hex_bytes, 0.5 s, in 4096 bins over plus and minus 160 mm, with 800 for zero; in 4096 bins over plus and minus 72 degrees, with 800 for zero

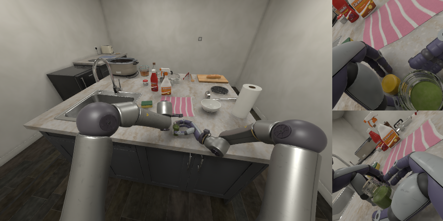R 70 492 488, -97 17 19, 19 1 98, 66, tips 17 10 137, 26 92 138, 5 93 138, -16 93 134. L 1 531 550, 0 100 0, 7 0 -100, 52, tips 16 -17 137, 26 -86 138, 6 -86 137, -11 -31 89. Camera 549, 0 59 80, 100 0 0

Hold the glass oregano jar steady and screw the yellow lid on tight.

7FB7E97E780F7FF7FD7767FE8388008017B48008007AE8018027AF80180D7F68047F27FF7F19AD8067C27FF7FE85C7FD80082D7FF800800800
